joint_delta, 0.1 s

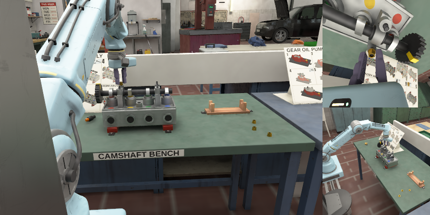R joints 10 51 14 59 -36 86 -60, 712 -43 180, -1 0 -100, -62 79 1, 20. Torso joints 503. Base. Camera -208 -170 395, 94 -4 -34, -5 -100 -2

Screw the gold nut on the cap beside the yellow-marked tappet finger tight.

R526501549510463498265500 B500500500
